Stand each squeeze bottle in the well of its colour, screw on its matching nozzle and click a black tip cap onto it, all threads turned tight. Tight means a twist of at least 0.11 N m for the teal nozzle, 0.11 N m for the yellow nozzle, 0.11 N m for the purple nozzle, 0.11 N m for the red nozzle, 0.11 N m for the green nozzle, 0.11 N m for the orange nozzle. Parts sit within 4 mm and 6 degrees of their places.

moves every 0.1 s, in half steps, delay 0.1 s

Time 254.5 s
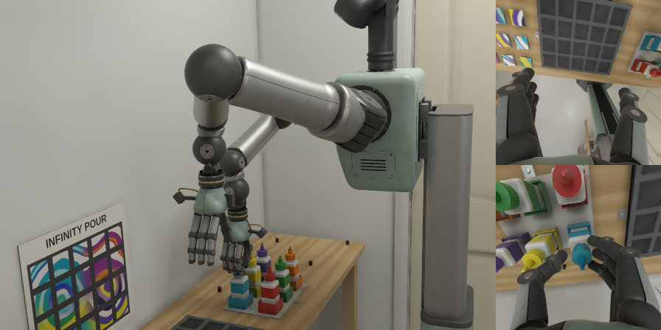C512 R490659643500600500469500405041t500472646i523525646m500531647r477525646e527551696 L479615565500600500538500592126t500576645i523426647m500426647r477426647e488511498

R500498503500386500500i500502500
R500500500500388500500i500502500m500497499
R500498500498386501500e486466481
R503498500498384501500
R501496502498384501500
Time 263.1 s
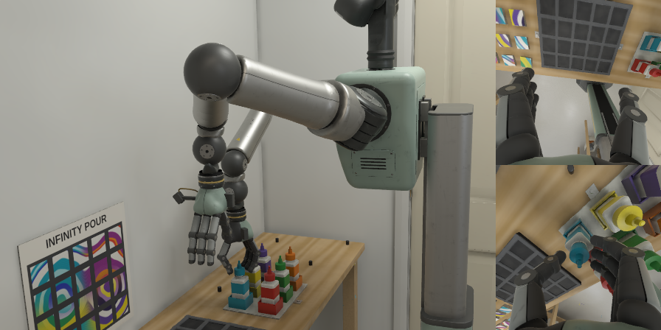C512 R489659642500600500575500566039t500471644i523527646m500528646r477527646e522538687 L479615565500600500538500592126t500576645i523426647m500426647r477426647e488511498

R503498500498388501500e499500496
R506498500498388501500e500500500
R506498500498390501500e500502500
R504498502498388501500e501508502
R504500502498390501500
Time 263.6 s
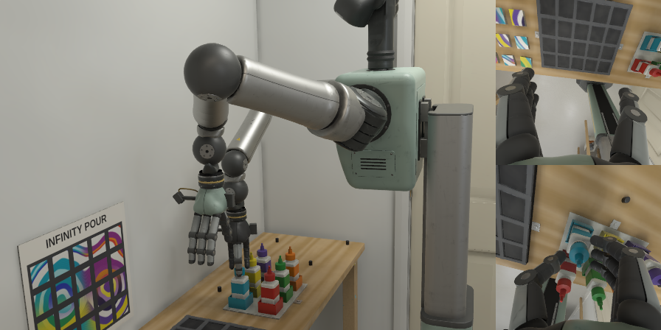C512 R489659642500600500480500598039t500471644i523527646m500528646r477527646e522538688 L479614565500600500538500592126t500576645i523426647m500426647r477426647e488511498

R505500503500404500500
R503498500500428500500
R504498499498460501500
hold
hold
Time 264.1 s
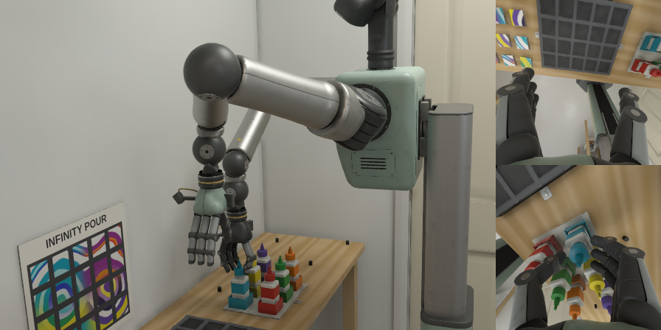C512 R490659642500600500431500572039t500471644i523527646m500528646r477527646e521534685 L479615564500600500538500592126t500576645i523426647m500426647r477426647e488511498

hold
R503498500500502500500t500503500i500497500m500497500r500497500
Rt500506500i500494500m500493500r500494500
Rt500509500i500491500m500490500r500491500
Rt500501500i500500501m500499500r500500501
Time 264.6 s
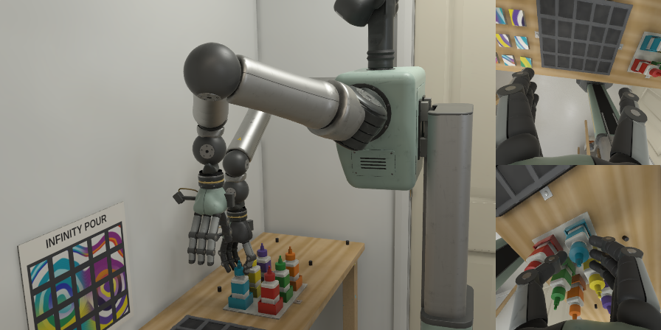C512 R490659642500600500432500573030t500475644i523522646m500523647r477522646e521534685 L479615565500600500538500592126t500576645i523426647m500426647r477426647e488511498

R503498500500498500500t500504499i500499500m500499499r500499500
R503500500500504500500t500506498i500499499m500497498r500499499
R501500502500532500500t500507498m500496499
R501498502500564500500t500507498i500496499m500494499r500496499
R501498502500588500500
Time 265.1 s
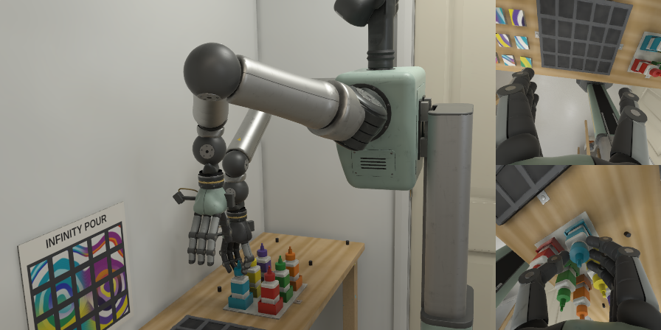C512 R490659642500600500451500587028t500478644i523520646m500524647r477520646e522536687 L479615564500600500538500592126t500576645i523426647m500426647r477426647e488511498

R501498502500604500500m500493499
R501498502502610499500m500492498
R500500500502614499500i500499500r500499500
R501500502502616499500
R501498502500614500500
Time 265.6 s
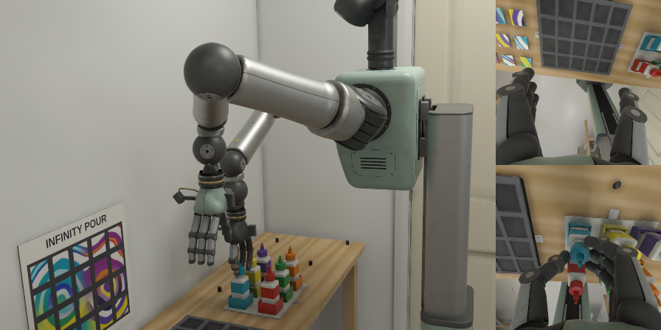C512 R489659642500600500539500592027t500479644i523517645m500524647r477517645e524544691 L479615565500600500538500592126t500576645i523426647m500426647r477426647e488511498

R501498502500614500500t500506499m500492498
R501500502500616500500
R503500503502614499500
R503500503502614499500
R503498503502612499500
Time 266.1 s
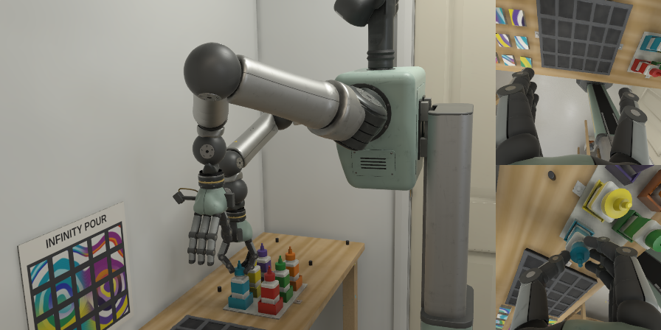C512 R489659642500600500600500500027t500479644i523517645m500524647r477517645e528555695 L479615565500600500538500592126t500576645i523426647m500426647r477426647e488511498

R503498503500614500500i500499500m500491498r500499500e508524506
R503500503500614500500
R504500502502616499500e502510499
R504498502502614499500e500498500
R504498502502612499500e497496497
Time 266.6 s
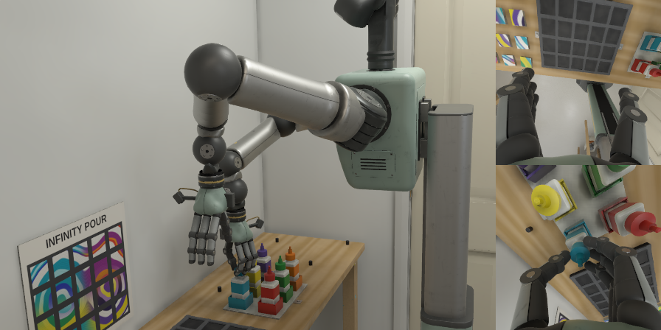C512 R489659643500600500548500413027t500479644i523516645m500524647r477516645e529559697 L479615565500600500538500592126t500576645i523426647m500426647r477426647e488511498

R506498500500616500500e500502500
R506498500500614500500e499500498
R506500500500612500500e501502502
R503498500500612500500e497498497
R504498499502614499500e500506497
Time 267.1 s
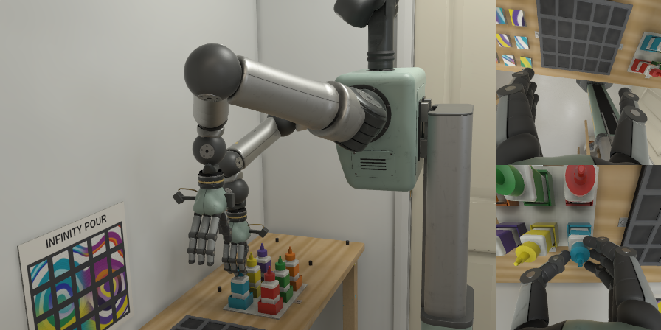C512 R490660643500600500446500416027t500479644i523516645m500524647r477516645e529559697 L479615565500600500538500592126t500576645i523426647m500426647r477426647e488511498

R504498499502614499500e499498498
R504500499500614500500e499502498
R503500500500612500500e499498498
R503500500500596500500
R503498500500574500500
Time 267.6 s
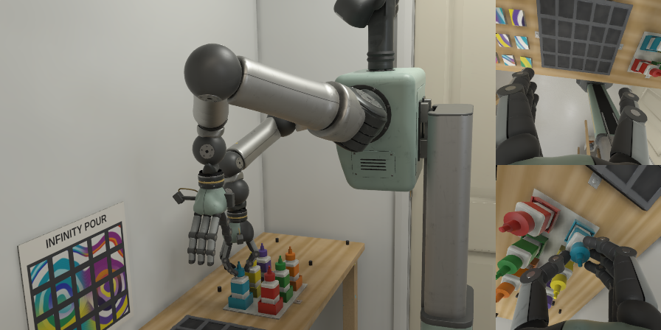C512 R490660642500600500400500501027t500479644i523516645m500524647r477516645e529560697 L479614565500600500538500592126t500576645i523426647m500426647r477426647e488511498

R503498500500542500500e500508497
hold
hold
hold
R504498502500502500500t500503499m500495499
R504498502500498500500t500500499m500499500
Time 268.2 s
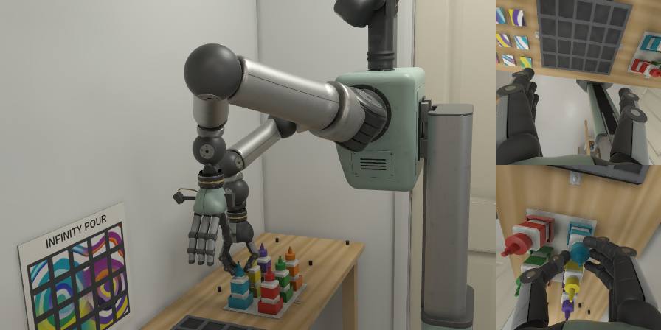C512 R490660642500600500402500519027t500479644i523516645m500524647r477516645e530561697 L479615565500600500538500592126t500576645i523426647m500426647r477426647e488511498

R504500502500468500500t500499500i500501500m500501500r500501500
R501500502500432500500t500499500
R501498502498404501500t500499500i500502500m500501500r500502500e489474494
R503498503498388501500t500499500i500502500m500501500r500502500
R503498503498382501500t500495500i500506500m500505499r500506500
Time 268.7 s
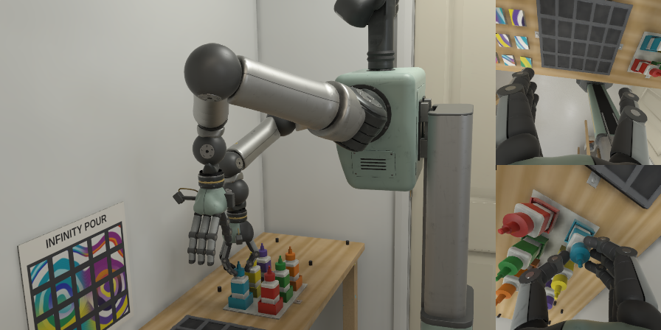C512 R490660642500600500406500466031t500477644i523517645m500526647r477517645e528556696 L479615565500600500538500592126t500576645i523426647m500426647r477426647e488511498

R503498503500380500500t500494501i500508501r500508501e487468488
R503498503498380501500t500495500i500508501m500503499r500508501
R501498502498384501500m500499500e487466485
R501498502498382501500t500498500
R498498501498384501500i500502500r500502500
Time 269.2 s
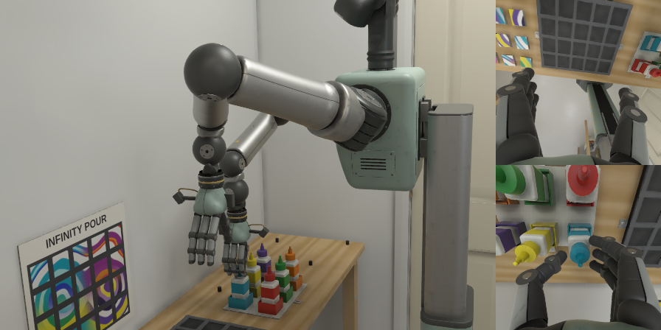C512 R490659643500600500489500401039t500472645i523526646m500529646r477526646e525547693 L479614565500600500538500592126t500576645i523426647m500426647r477426647e488511498

R501500502500382500500e487468479
R500498500500382503500m500499500
R502498499498382501500e486462472
R503498497500382500500
R502498499498380501500
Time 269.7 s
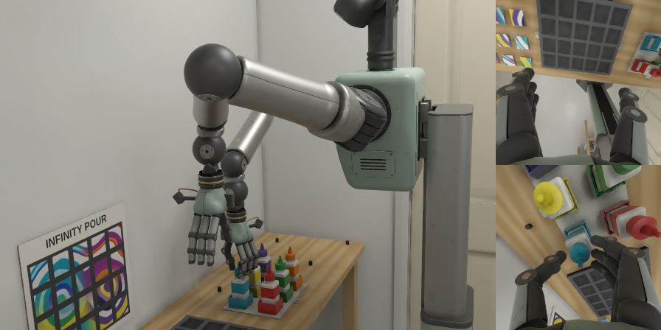C512 R489660643500600500583500445038t500471645i523527646m500528647r477527646e522537687 L479615565500600500538500592126t500576645i523426647m500426647r477426647e488511498

R503498500498382501500e489466469
R503498500498384501500e492478475
R503498500498390501500e495492485
R503498500498402501500e500504500
R504498499498424501500e505520515
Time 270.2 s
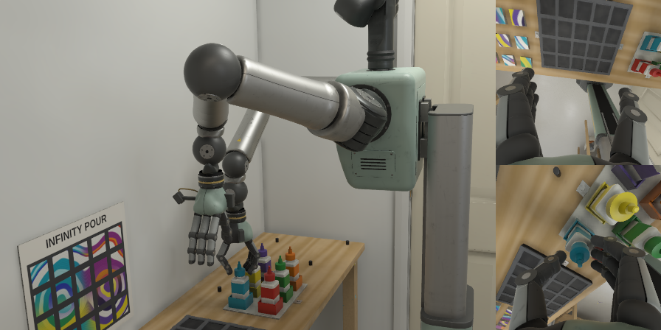C512 R489660642500600500589500547038t500471645i523527646m500528647r477527646e520532683 L479615564500600500538500592126t500576645i523426647m500426647r477426647e488511498

R506500500500454500500
R503498503500482500500
R501498502
hold
hold
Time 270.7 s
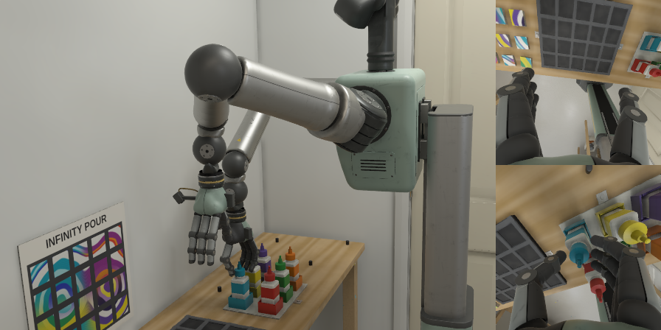C512 R489660642500600500571500570038t500471645i523527646m500528647r477527646e521534684 L479615565500600500538500592126t500576645i523426647m500426647r477426647e488512498

hold
R504502499t500503500i500498500m500497500r500498500e500512503
R504504499t500506500i500494500m500494500r500494500e502522509
Rt500510500i500491500m500490500r500491500e502518509
R502500499t500511500i500489500m500489500r500489500e501514504
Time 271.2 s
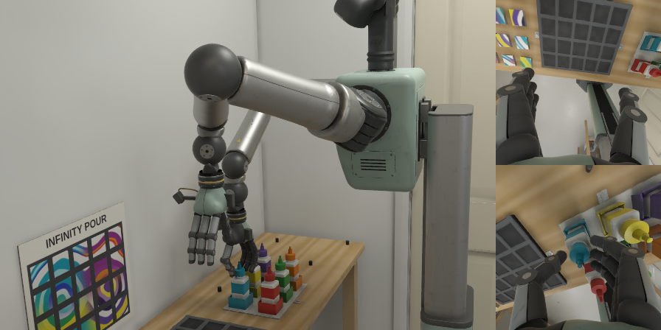C512 R489661642500600500572500570032t500474645i523524646m500524647r477524646e521537686 L479615565500600500538500592126t500576645i523426647m500426647r477426647e488511498

Rt500503499i500500499m500499499r500500499e501512504
R502498499500506500500t500507497i500500499m500496498r500500499
R501498502500530500500t500512494i500499498m500491496r500499498
R500500503501556502500t500513495i500496499r500496499
R501500504501580502500t500513496i500494499m500487497r500494499
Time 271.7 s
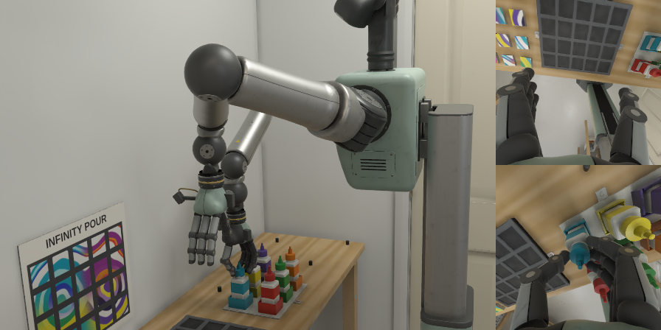C512 R489660642500600500581500558027t500480644i523519645m500525647r477519645e522540688 L479615564500600500538500592126t500576645i523426647m500426647r477426647e488511498

R503498503500598500500m500485496
R503498503500600500500m500484496e510530518
R503498503500602500500i500498500m500482496r500498500
R503498503500604500500i500498500m500482495r500498500
R503498503500604500500t500511496e508530509
